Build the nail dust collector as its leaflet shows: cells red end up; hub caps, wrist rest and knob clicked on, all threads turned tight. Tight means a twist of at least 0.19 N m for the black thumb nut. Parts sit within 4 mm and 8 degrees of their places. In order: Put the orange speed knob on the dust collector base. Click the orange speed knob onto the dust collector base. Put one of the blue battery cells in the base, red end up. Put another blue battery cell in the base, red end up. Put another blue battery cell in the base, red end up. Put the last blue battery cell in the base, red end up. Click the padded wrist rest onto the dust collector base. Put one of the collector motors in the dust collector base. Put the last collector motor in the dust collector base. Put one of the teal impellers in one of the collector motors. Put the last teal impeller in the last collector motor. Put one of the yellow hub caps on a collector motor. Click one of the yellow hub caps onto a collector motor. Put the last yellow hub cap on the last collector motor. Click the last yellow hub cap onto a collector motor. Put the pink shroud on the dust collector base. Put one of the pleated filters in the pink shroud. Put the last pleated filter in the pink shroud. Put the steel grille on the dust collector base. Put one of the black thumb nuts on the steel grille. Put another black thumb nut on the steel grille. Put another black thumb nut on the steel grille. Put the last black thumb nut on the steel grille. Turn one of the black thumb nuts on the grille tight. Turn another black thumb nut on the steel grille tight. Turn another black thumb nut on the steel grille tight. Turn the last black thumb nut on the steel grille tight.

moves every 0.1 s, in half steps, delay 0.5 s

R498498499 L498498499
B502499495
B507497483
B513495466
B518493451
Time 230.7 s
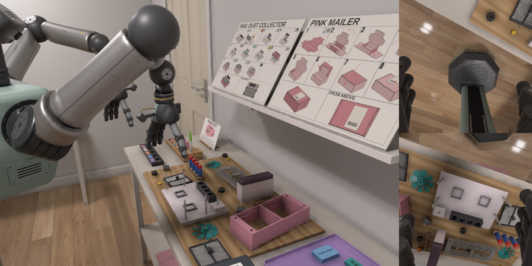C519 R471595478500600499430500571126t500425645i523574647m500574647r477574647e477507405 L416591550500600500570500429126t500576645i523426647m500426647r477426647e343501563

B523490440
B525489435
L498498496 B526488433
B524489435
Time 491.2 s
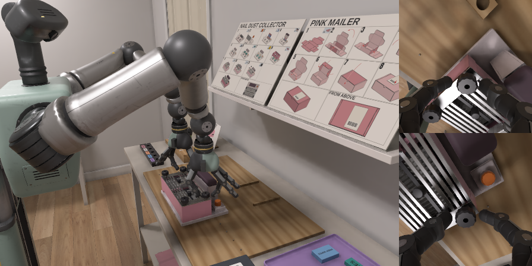C519 R499632470500600500600500493033t500474645i523602629m500525646r477597634e492519408 L477632520500600500588500453033t500527645i523399630m500476647r477398630e430528567

R498498499501502498500m500496500 L500498500t500495500m500505500
Rt500505500m500496500 Lt500495500m500505500
R498498499502502501500t500505500m500496500 L498500499500502500500t500495500m500505500
R498498499500504500500t500501500m500496500 L497500501500504500500t500500499m500505500
R498498499500510500500t500499500m500496500 L497498501500510500500t500497499i500500501m500505498
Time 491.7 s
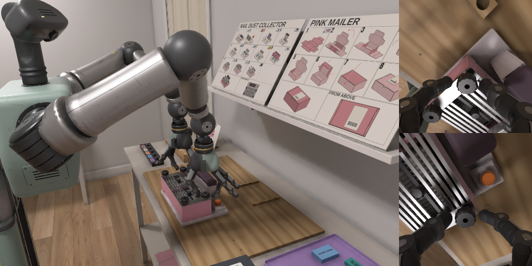C519 R499632470500600500600500492031t500475645i523602629m500524646r477598633e492519408 L477632520500600500588500453031t500525645i523398629m500477647r477400632e430528567

R498498499500520500500t500504499m500496499 L497498501500520500500t500493498i500504503m500510496r500499499
R498500499500538500500t500508497i500498502m500491496r500497502 L498500499500538500500t500488496i500506505m500515493r500502502
R498500499500562500500t500513496i500494505m500485494r500494505 L498498499500562500500t500488496i500508507r500505504e502486489
R498498499500582500500i500492506r500493506 L498498499500582500500t500488496i500506505m500515494r500506504
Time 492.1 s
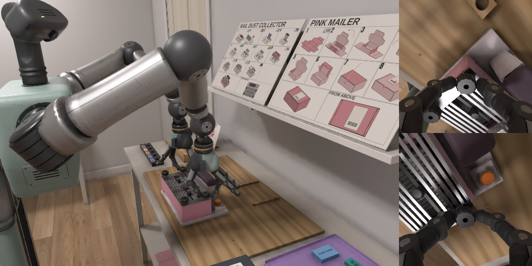C519 R499632470500600500600500490023t500479645i523602629m500520646r477603629e492519407 L478632520500600500588500452023t500522645i523398629m500481647r477401633e430528567

R498498499500596500500i500493506r500494505 L498498499500596500500i500504503r500506504
R498498499500606500500i500494505r500494505e509518493 L498498499500606500500i500504503r500505504e500478484
R497498498502608501500i500493505m500485495r500494505 L498498499500608500500r500507504
R497498498502608501500r500494504 L498496499500608500500
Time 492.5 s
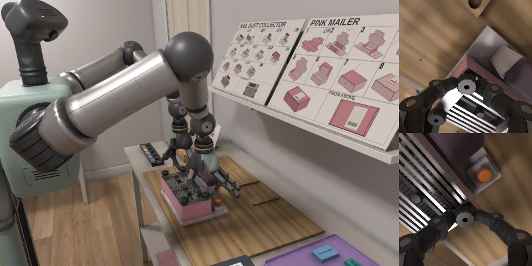C519 R499632470500600500595500469021t500480645i523602630m500518646r477601631e493521406 L478633520500600500575500434020t500521645i523404635m500483646r477403634e430526566

R498498499499608502500 L498498499500608500500
R497498498499606502500r500497502e507518500 L497498501501608498500r500504502
R496498500500606500500r500496502 L497498501501608498500i500501500r500505502
R496498500500584500500 L497496501500584500500
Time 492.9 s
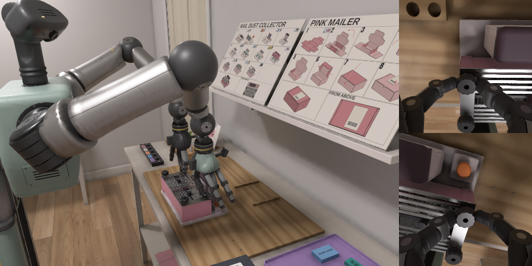C519 R499632470500600500550500413020t500480645i523594637m500518646r477594636e495525404 L478633520500600500512500401020t500521645i523409639m500483646r477410639e429522564

R497498501500542500500 L497498501500540500500r500504502
Rt500511496r500496502 L497498501500510500500i500504502r500503501
Rr500495502 Li500506503
hold
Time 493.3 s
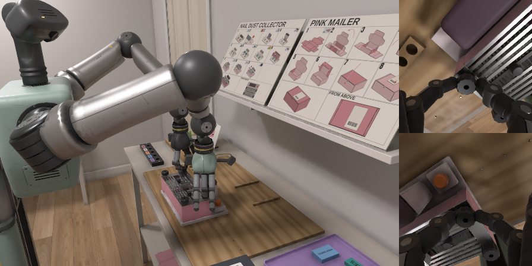C519 R499632470500600500473500404020t500480645i523584643m500518646r477589640e497529403 L478633520500600500437500422020t500521645i523411640m500483646r477416642e429517560

Rt500506498i500503499m500492497r500499500 L497498501500498500500t500494498i500501501m500508497
R496498500500496500500t500499500i500501500m500499500r500504498 L497496501500496500500t500499500i500496498m500501500r500498500
R496498500500482500500m500501500 L497496501500482500500t500501500m500499500e502500497
R496498500500462500500t500499500i500498501r500503499 L497498501500462500500t500501500
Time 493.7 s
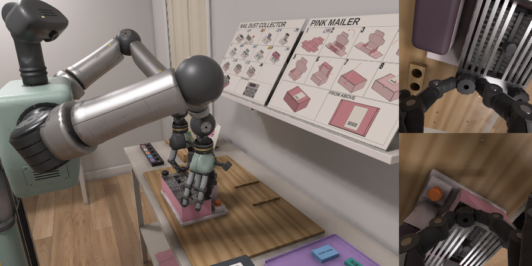C519 R499632470500600500447500415020t500480645i523584643m500518646r477584642e497530402 L478633520500600500418500443020t500521645i523413641m500483646r477421645e429517560

R498498499500440500500m500501500 L497498501500440500500t500501500m500499500
R498498499500418500500t500499500i500499500m500501500r500501499e493482508 L498498499500418500500t500501500
R498498499501406498500t500495500i500504498m500505500r500504498 L498500499500406500500t500504500m500496500
R498498499501404498500i500512492m500506500r500511493 L497500498501404498500t500505499
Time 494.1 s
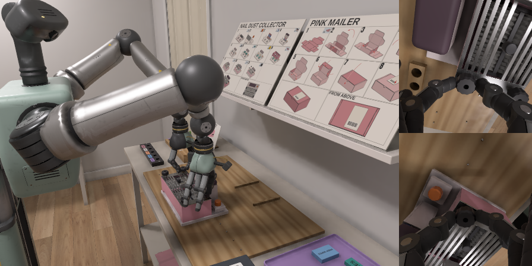C519 R499632470500600500449500414022t500479645i523585643m500519646r477583643e497530402 L478632520500600500419500441022t500521645i523415642m500482647r477421645e429516560

R500498500500404500500i500513492m500504500r500512492 L497498498501404498500t500503500
R500498500500404500500t500498500i500508494r500511492e492480514 L497498498498404499500i500494496m500498500r500492495e503518511
R500498500501404498500i500510492r500508493 L498500499498404499500i500489493m500498500r500488493
R497498501501404498500i500507494r500506495 L497500501500404500500i500488491r500486492
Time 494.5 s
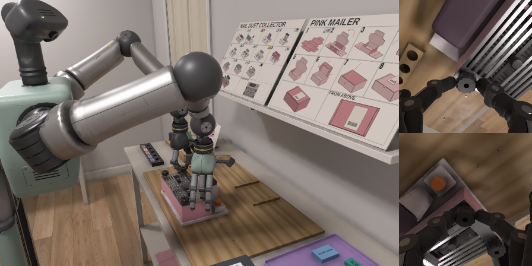C519 R499632470500600500497500400025t500478645i523583643m500520647r477585642e496527403 L478632520500600500458500409025t500523645i523413641m500481647r477420645e429520562

R497498501501402498500i500507494 L498498499500402500500i500490492r500487491
R500498500501404498500 L498498499500404500500r500489492
R498498499500426500500r500501499 L498498499500426500500i500496497r500495496e502512504
R498498499500462500500 L498500499500462500500r500496496
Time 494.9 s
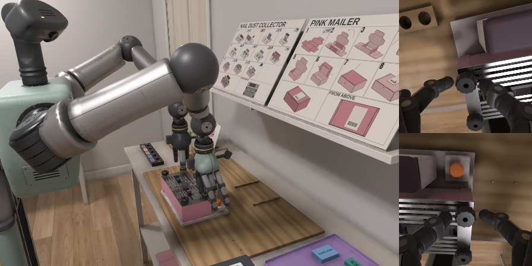C519 R499632470500600500564500423034t500473645i523595636m500525647r477598633e494523405 L478632520500600500528500404032t500527645i523411639m500477647r477417643e429524565

R498498499 L498498499i500499499r500496496
Lr500496496
Lr500496496
Li500497497
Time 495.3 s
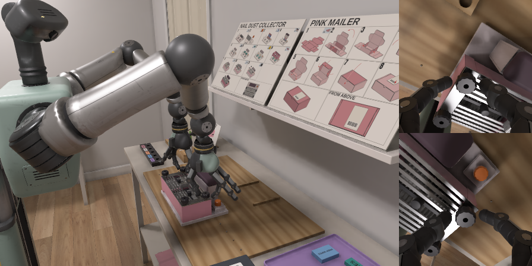C519 R499632470500600500598500483034t500473645i523602630m500525647r477602629e492520407 L477632520500600500584500445033t500527645i523399631m500476647r477403634e430528567

Rt500503500m500498500 Lt500498500i500497497m500502500r500495496
Rt500506500m500495500 Lt500494500m500505500
hold
R498498499498502499500t500506500m500495500 Lt500495500m500505500
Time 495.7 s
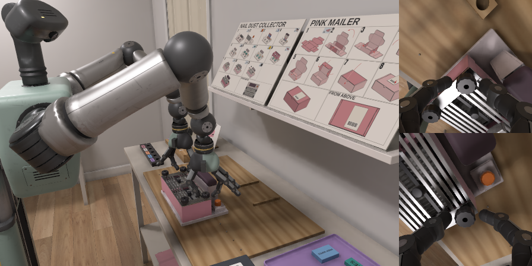C519 R499632470500600501600500492034t500473645i523602629m500525647r477602629e492519407 L478632520500600500589500454033t500527645i523400631m500476647r477402634e430528567

Rt500506500m500495500 L497498498500502500500t500494500m500505500
R498498499500502500500t500501499m500495500 L497498498500504500500t500500499m500505500
R498498499500506500500t500503499m500497499 L498500499500506500500t500498499m500501499
R498498499500514500500t500507497i500498502m500492497r500497502 L498500499500514500500t500494498i500497497m500507497
R498500499500526500500t500512496i500494505m500486494r500494505 L498498499500526500500t500490497i500501500m500512495r500503502
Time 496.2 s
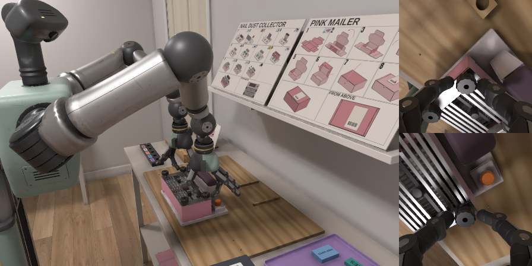C519 R499632470500600500600500492025t500478645i523602629m500521647r477602629e492519407 L478632520500600500588500453025t500522645i523401632m500480647r477399631e430528567

R498498499500550500500t500513496m500484494r500494505e505508499 L497498501500550500500t500488496i500504503m500517494r500506505
R498498499500574500500t500512496i500494505r500494505 L497498501500574500500i500505504r500508507
R498498499500592500500i500494505r500494505 L498498499500592500500i500504503r500506505
R498498499500602500500i500494505r500493505 L498498499500602500500i500503502m500515494r500505503
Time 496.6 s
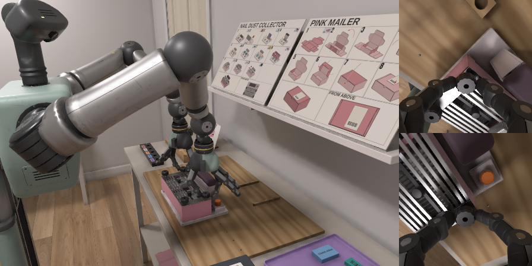C519 R499632470500600500599500488023t500479645i523602629m500519647r477602629e492520407 L478632520500600500587500450023t500522645i523401632m500482647r477398630e430528567

R498498499500606500500i500493505r500493504e509518493 L498498499501606498500e499476483
R498498499500606500500r500493504 L498498499500606500500r500502502
R497498498500608500500r500493504 L498496499500608500500
R497498498500608500500i500497502r500493504 L498498499500608500500
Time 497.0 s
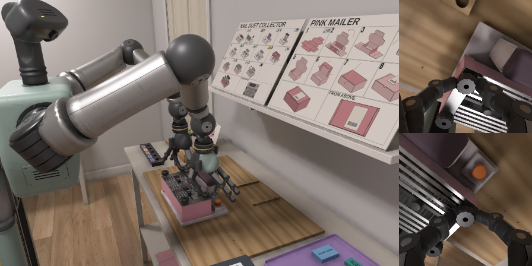C519 R499632470500600500585500447020t500480645i523597634m500518646r477596635e494523405 L478632520500600500557500418020t500521645i523408638m500483646r477406637e430525566

R497498498500608500500i500497502r500493504e507518497 L498498499500608500500
R496498500502600501500r500493504 L498496499500600500500i500498499r500502501
R496498500500564500500 L498496499500564500500
R498498499500524500500 Lr500503502
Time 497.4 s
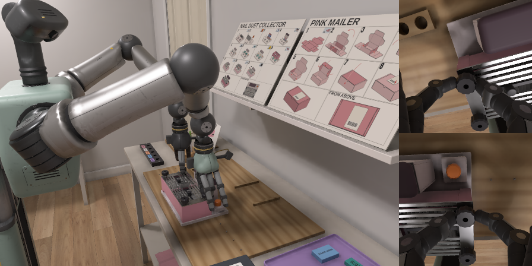C519 R499632470500600500523500403020t500480645i523589640m500518646r477588640e496527404 L478633520500600500483500402020t500520645i523413641m500483646r477413641e429520562

L497498501500504500500r500503502
hold
Lr500501500
hold
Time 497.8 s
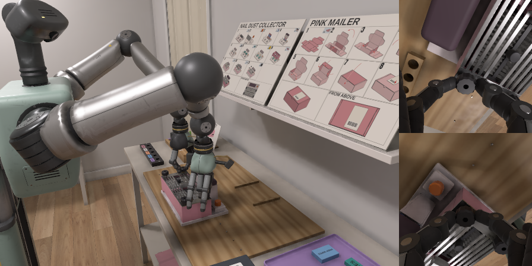C519 R499632470500600500450500413020t500480645i523587642m500518646r477580644e497530402 L478633520500600500420500440020t500520645i523413641m500483646r477412641e429517559

hold
R497496498 Lr500503501
hold
Lr500505502
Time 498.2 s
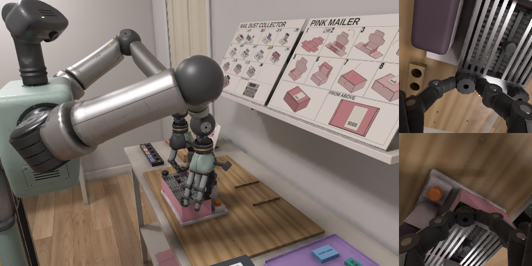C519 R499632470500600500446500416020t500480645i523586642m500518646r477578645e497531402 L478633520500600500418500443020t500520645i523412640m500483646r477416643e429517559

Lr500505502
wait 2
R497496498500496500500t500506498m500492497 L498496499501496498500t500494498m500508497r500500501
R497498498500490500500t500501500m500499500 L498496499501490498500t500499500m500501500r500498499
R497498498500472500500t500499500m500501500 L498498499500474500500t500501500m500499500e502502501
R497496498500452500500 L497498501498452499500t500501500
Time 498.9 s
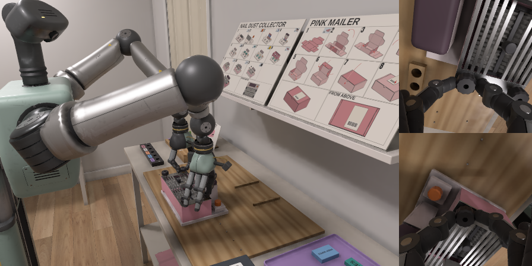C519 R499632470500600500446500416020t500480645i523586642m500518646r477578645e497530402 L478633520500600500418500443020t500520645i523412640m500483646r477421644e429517559

R498498499500430500500t500500499m500501500 L497498501498428499500t500501500m500499500
R497498501500412500500t500500499m500502500e494482510 L498498499500412500500t500501500
R497498501501404498500t500496499i500501499m500505500r500502499 L497500498500404500500t500505499i500499499m500495499r500499499
R498498499501404498500t500495499i500508494m500505500r500513493 L496500500500404500500i500493495m500495500r500489494
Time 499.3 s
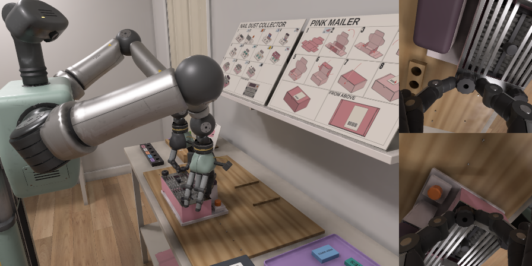C519 R499632470500600500455500411023t500478646i523586642m500519647r477578645e497530402 L478632520500600500424500435022t500521645i523412640m500481647r477421644e429517559

R500498500501402498500t500496500i500512491r500514492 L496500500500402500500t500503500i500490492r500484490e503520511
R500498500500404500500t500498500i500513490r500514492 L498498499500404500500i500489491
R498498499498402499500i500510492r500512492e491478515 L498498499500404500500i500492493r500490493
R497498501501402498500r500510492 L498498499498404499500i500492493r500494496
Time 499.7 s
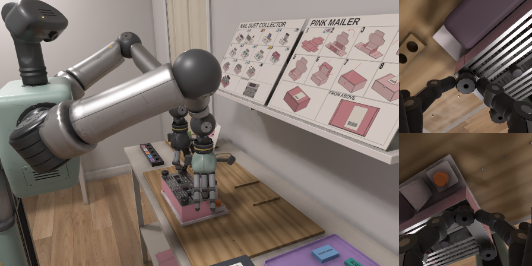C519 R499632470500600500514500401026t500477645i523586642m500521646r477578645e496527403 L478632520500600500475500403026t500523645i523412640m500480647r477420644e429520563

R499498502501404498500i500504497r500506495 L498498499498402499500r500495497
R498498499500412500500 L498500499500410500500i500493494r500496497
R498498499500444500500r500504497 L498500499500444500500i500496496r500496497e504508500
Rr500504496 L498498499500480500500
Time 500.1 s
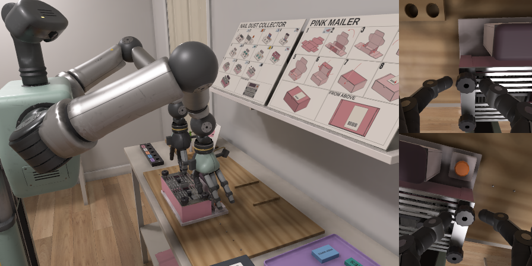C519 R499632470500600500577500436033t500474645i523598632m500524647r477594636e494523405 L477632520500600500545500411033t500526645i523404635m500476647r477405635e429525565

Li500499499
R498498499500500500500r500503497
hold
hold
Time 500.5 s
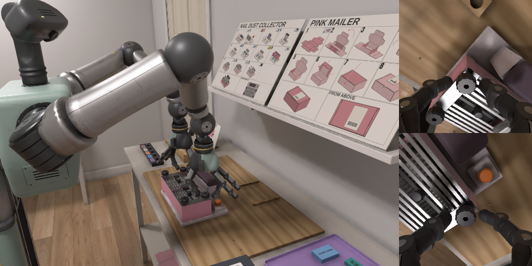C519 R499632470500600500600500490033t500474645i523603629m500524647r477598633e492519407 L478633520500600500588500453033t500526645i523398630m500476647r477399631e430528568

Rt500501500m500498500 Lt500498500m500502500
Rt500505500m500495500 Lt500495500m500505500
R498500499500502500500 Lt500495500
Rm500495500 L498498499500502500500t500495500m500505500
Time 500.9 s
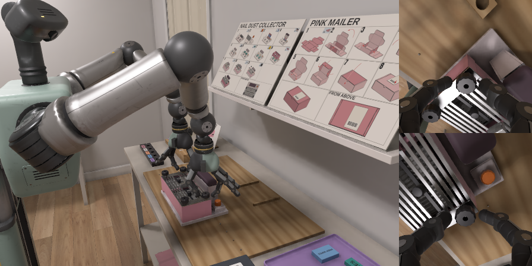C519 R499632470500600500600500492033t500474645i523603629m500524647r477602629e492519407 L478632520500600500588500453033t500526645i523397629m500476647r477397629e430528567

R498498499500502500500t500504500m500495500 L498500499500504500500t500495500m500505500
R498498499500506500500t500504500m500495500 L498500499500506500500t500499500m500505500
R498498499501514498500t500502500m500496499 L496498500501514498500t500497499i500501501m500504498
R498498499500528500500t500506498i500498502m500490496r500496503 L496498500501526498500t500493498i500504503m500510496r500503502
R498498499500550500500t500510496i500494505m500485493r500494505e502506501 L498500499500550500500t500489496i500506505m500515494r500506505
R498498499500572500500i500492506m500485494r500494505 L498500499502574501500t500488496i500506505m500515494r500507505
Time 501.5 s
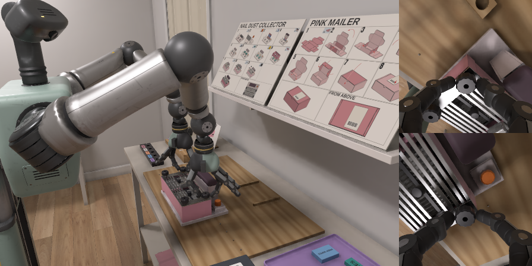C519 R499632470500600500600500491025t500478645i523603629m500520647r477602629e492520407 L478632520500600500588500453024t500522645i523397629m500481647r477397629e430528567

R497498501500592500500t500512496i500493506m500484494r500494505 L498498499502592501500t500488496i500506505m500516494r500506505
R498498499500602500500i500494505r500494505 L498498499500602500500i500506505r500506505
R498498499500608500500i500493505r500493505 L498498499500606500500i500507505r500507505e500476484
R498498499500608500500r500493504 L497498501500608500500i500507505
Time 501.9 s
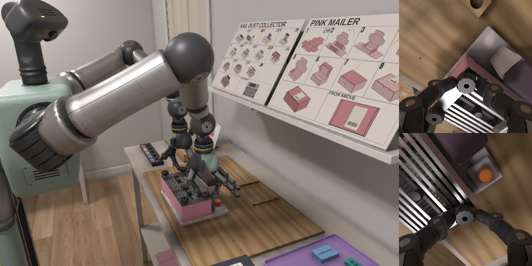C519 R499632470500600500597500475022t500478645i523602630m500518647r477601630e493520406 L477632520501600500579500439021t500521645i523399631m500482646r477399631e429527567

R498498499500608500500r500493504e508518495 L500498500500608500500r500506504
R498498499500606500500t500511496i500496502r500493504 L500498500500606500500i500505503r500507504
R498496499500608500500i500496503r500493504 L498496499500608500500
R498498499501600503500i500495503r500493504 L498498499500600500500
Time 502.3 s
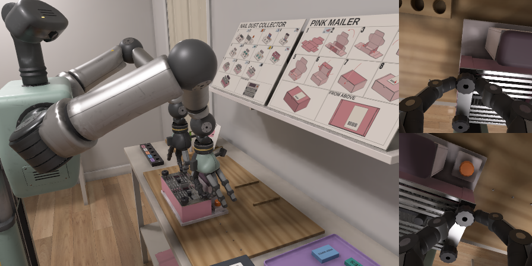C519 R499632470500600500559500419021t500479645i523594637m500517646r477594636e495525404 L478633520500600500522500403020t500520645i523406636m500482646r477406636e429523564

R498498499500564500500r500493503 L498498499501564498500i500503502r500504502
R498498499500524500500i500501499
Ri500501499 L498498499500504500500i500503501r500504502
Ri500499500 Li500501500
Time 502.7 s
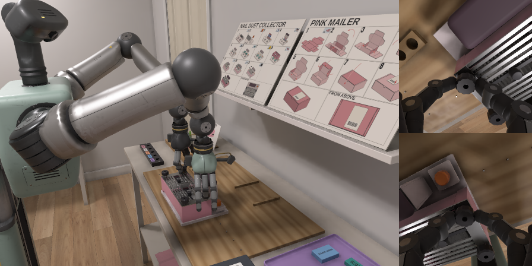C519 R499632470500600500482500402021t500479645i523587641m500517646r477586641e496529403 L478633520500600500445500416020t500520645i523413641m500482646r477414641e429518561

hold
Ri500497502 Li500503501r500502501
Ri500496502
hold
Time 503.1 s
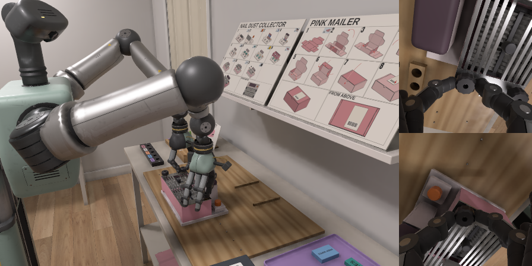C519 R499632470500600500446500416021t500479645i523584643m500517646r477578645e497531402 L478633520500600500418500443020t500520645i523416643m500482646r477418644e429517559

Ri500499500 Li500503501
Ri500499500
hold
Ri500498501
hold
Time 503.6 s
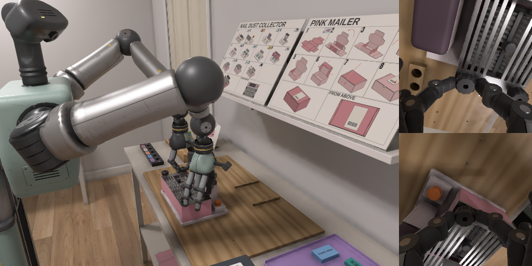C519 R499632470500600500446500416021t500479645i523580645m500517646r477578645e497531402 L478633520500600500418500443020t500520645i523420644m500482646r477421645e429517559

R498496499500498500500t500506498i500499500m500492497 L498496499500498500500t500494498m500508497
R498498499500496500500t500501500i500501500m500499500e498492503 L498496499500496500500t500499500m500501500
R498498499500482500500t500499500m500501500 L499498497500482500500t500501500m500499500
R498498499501462498500t500499500 L498498499500462500500t500501500e503502499
R498498499501440498500t500499500m500501500 L498498499500440500500t500501500m500499500
R498498499500420500500t500499500i500501499r500502499 L498498499500420500500t500501500
R498498499498408499500t500496500m500504500 L497500501500408500500t500505500i500498499m500495500r500498499
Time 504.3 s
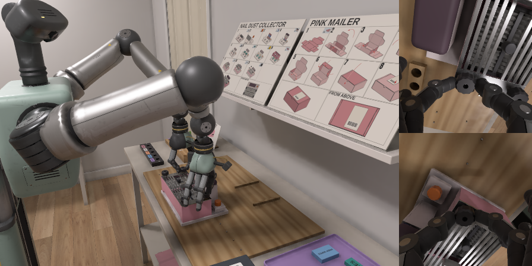C519 R499632470500600500448500415022t500479645i523578645m500518646r477578645e497530402 L478632520500600500419500442021t500521645i523422645m500482647r477421645e429517560

R498498499501402498500t500495500 L496500500500402500500i500488494m500495500r500488493
R498498499501402498500e492480509 L496498500500402500500t500504500i500483491r500483490
R498498499500404500500t500499500i500510494m500502500r500510495 L498498499501404498500i500486492m500498500r500482488
R498498499500402500500i500514492r500516491 L498498499501402498500i500487491r500487491
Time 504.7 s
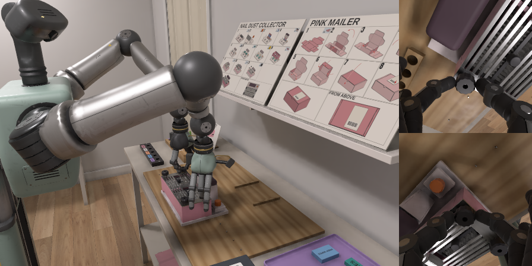C519 R499632470500600500487500401025t500477645i523580645m500520647r477578645e496528403 L478632520500600500449500414025t500522645i523422645m500480647r477421645e429518561

R498498499501404498500i500514492m500501500 L498500499498404499500i500491493r500492493
R498500499501404498500i500512491r500512492 L498500499498404499500i500492494r500495496e502518508
R499498502499404497500i500509493r500509493 L498498499500404500500r500497497
R497498501500426500500i500505496r500508494 L497498498500426500500i500498498
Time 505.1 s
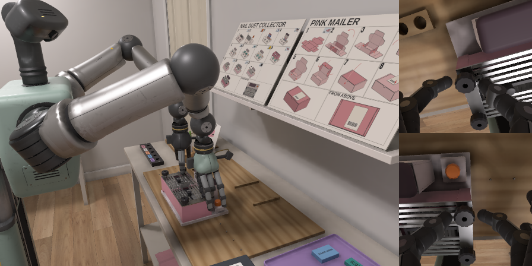C519 R499632470500600500557500418033t500473645i523582643m500523647r477581643e494524404 L478632520500600500520500402034t500526645i523408637m500475647r477407637e430523564

R498498499500464500500 L496500500500464500500i500498498
Ri500504497e496494507 L498498499500490500500
L498498499i500497497
R498498499500500500500 Lr500497498
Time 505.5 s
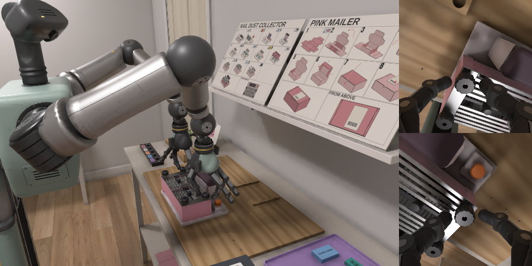C519 R499632470500600500597500476033t500474645i523597634m500524647r477597634e493520406 L478632520500600500580500440034t500527645i523399631m500475647r477398630e430527567

Ri500502498
L498498499r500496496
Rt500504500m500496500 Lt500495500i500498498m500504500r500498498
Rt500505500i500502498m500495500 Lt500494500m500506500
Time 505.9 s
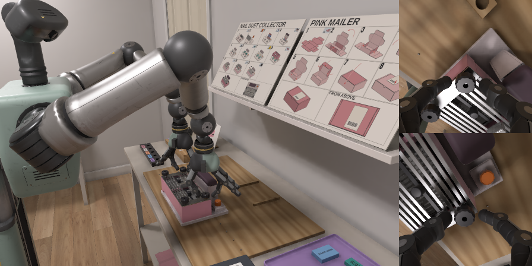C519 R499632470500600500600500492033t500474645i523601631m500524647r477602629e492519407 L478632520500600500589500454034t500527645i523400631m500475647r477401633e430528567

R496498500500502500500t500505500m500495500 L498498499500502500500
Rt500505500m500495500 Lt500494500m500506500
R498498499500502500500t500505500m500495500 L498498499500502500500t500494500m500506500
R498498499500504500500t500501500m500498500 L497498501500504500500t500498499m500502499
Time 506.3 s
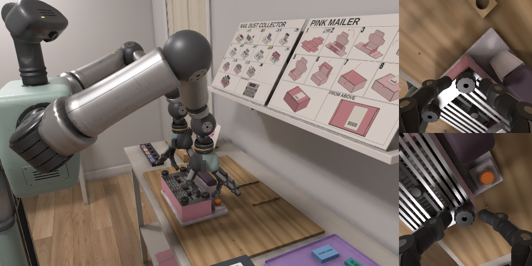C519 R499632470500600500600500492032t500474645i523601631m500524647r477602629e492519407 L478632520500600500589500454033t500526645i523400631m500475647r477398630e430528567

R498498499500510500500t500505498i500501499m500493497r500499501 L497500501500510500500t500494498i500498498m500508497r500502502
R498500499500518500500t500509497i500498501m500487495r500496503 L497500501500518500500t500491496i500501501m500514494r500506505
R498500499500538500500t500511496i500495504m500483493r500493506 L498498499500538500500t500488495i500505504m500517493
R498498499500562500500i500493505m500484494r500493506 L498498499500564500500i500507505r500506505
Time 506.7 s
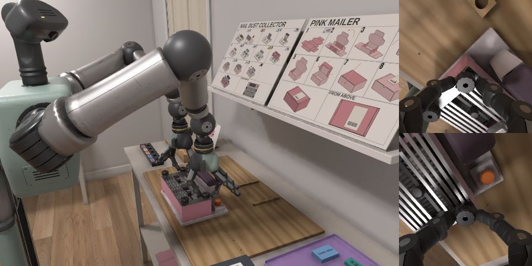C519 R499632470500600500600500491023t500479645i523600631m500519647r477602629e492519407 L478632520500600500588500453023t500521646i523400632m500481647r477398629e430528567

R498498499500584500500t500511496i500495504m500484494r500494505 L499498502501584498500t500488496i500507505m500517494r500506505e501480487
R498498499500598500500i500497502r500493505 L499498502501596498500i500506504r500507505
R498498499500606500500i500499500r500494504 L500496500500604500500i500507504r500507505
R498498499500606500500 L500498500500606500500i500507504
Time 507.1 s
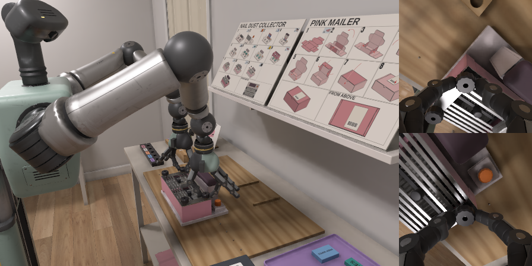C519 R499632470500600500597500475020t500480645i523596635m500518646r477599632e493520406 L478632520500600500579500439021t500520645i523402634m500482646r477402633e430528567

R498498499500606500500i500497502r500495503e507518497 L500498500500608500500i500507504r500506504
R498498499500606500500i500494503r500495503 L500496500501608498500i500507504e501476479
R498498499499608502500 L501496498501606498500
R498498499501608503500i500496502r500496502 L501498498500606500500
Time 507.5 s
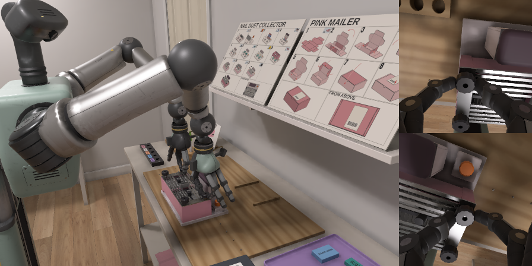C519 R499632470500600500558500418020t500480645i523589640m500517646r477591639e495524404 L477633520500600500522500402020t500520645i523410639m500482647r477409639e430523565

R498498499500584500500i500496502r500497502 L501498498500584500500
R498498499500540500500i500496502r500497501 L501496498500542500500
R498498499500510500500
hold
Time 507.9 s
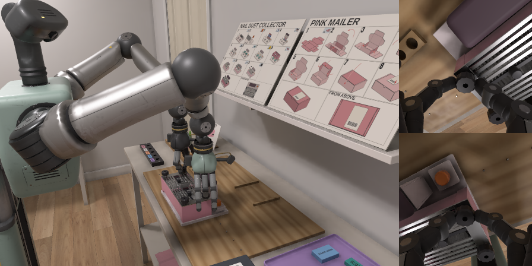C519 R499632470500600500482500402020t500480645i523584642m500517646r477586642e496528403 L477633520500600500445500416020t500520645i523418644m500482647r477414642e429518561

Ri500498501r500497501
R498498499500498500500t500506498i500499500m500492497r500499501 Lt500494498m500508497
R498498499500496500500t500501500i500501500m500499500r500501500 L499498497500494500500t500499500m500501500
R498498499501482498500t500499500m500501500 L499498497500480500500t500501500m500499500
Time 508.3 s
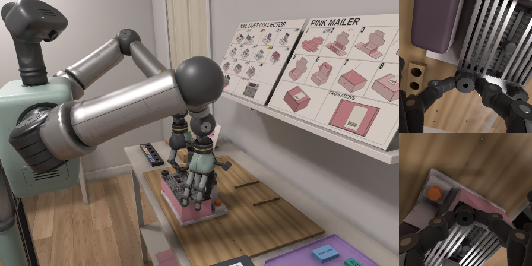C519 R499632470500600500446500416020t500480645i523580644m500517646r477582643e497531402 L478633520500600500418500443020t500520645i523420644m500482647r477415642e429516559

R498498496501462498500t500499500e495488504 L499498497501462498500
R498498496500440500500t500499500m500501500 L499498497499440497500t500501500m500499500
R498498499500420500500t500499500 L498498499498418499500t500501500e503516511
R497498501500408500500t500496500i500501499m500505500r500501499 L496498500500408500500t500505500i500499499m500495500r500499499
R497498501501402498500t500495499i500510494r500510494 L496498500500404500500t500506499i500488493r500491494
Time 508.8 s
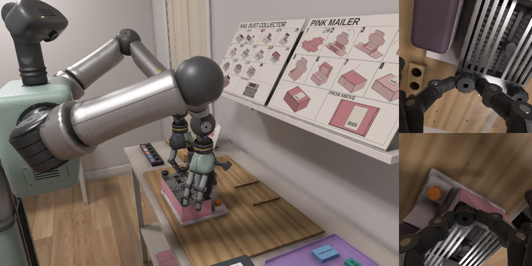C519 R499632470500600500449500414022t500479645i523579645m500519647r477582644e497531402 L478633520500600500419500441022t500521645i523420644m500481647r477415642e429517560

R498498499501404498500t500496499i500516490r500513492 L497500498498404499500t500504499i500486492r500487491
R498498499501402498500t500499500i500517489r500513491e490480513 L498500499500402500500i500487492r500486490
R500498500498402499500i500512491m500501500r500511492 L498500499500402500500i500489492r500492494
R500498500498404499500i500508493r500508493 L498498499500404500500i500492493r500495495e504520509
